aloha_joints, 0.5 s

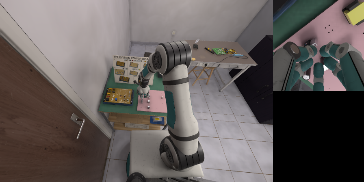R joints -14 39 111 -1 30 111, 533 117 94, -1 -1 -100, -10 -99 1, 18, tips 0 -17 147, 16 -5 147, 10 14 147, -10 14 147, -16 -5 146. Torso joints 761. Base. Camera 15 187 897, 58 -1 -82, -2 -100 0
[-0.246, 0.682, 1.939, -0.019, 0.528, 1.939, 0.12, 0.000, -0.017, 0.147, 0.016, -0.005, 0.147, 0.010, 0.014, 0.147, -0.010, 0.014, 0.147, -0.016, -0.005, 0.146, 0.761, 0.000, 0.000, 0.000]

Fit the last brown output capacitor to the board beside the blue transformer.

[0.000, 0.674, 1.956, -0.021, 0.512, 1.695, 0.12, 0.000, -0.017, 0.147, 0.016, -0.005, 0.146, 0.010, 0.014, 0.147, -0.010, 0.014, 0.147, -0.016, -0.005, 0.146, 0.761, 0.000, 0.000, 0.000]
